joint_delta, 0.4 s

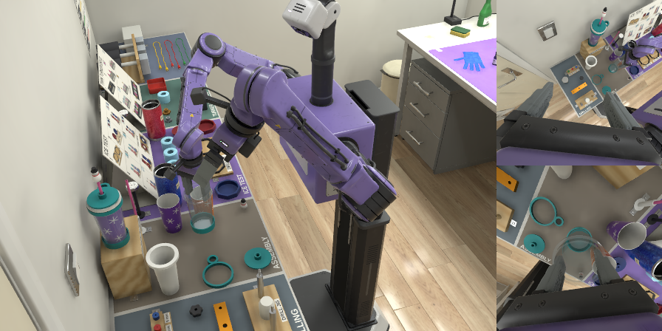R joints 125 17 59 102 99 79 3, 445 -23 1023, -1 0 -100, 70 -72 0, 55. L joints 153 59 78 69 62 148 -79, 438 390 1440, 39 -33 -86, -67 -74 -2, 94. Torso joints 786. Base. Camera 547 1139 2019, -18 -77 -62, -96 27 -6

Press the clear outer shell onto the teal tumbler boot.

R415426478244504551289512 L501500500500500501500500 B500500500
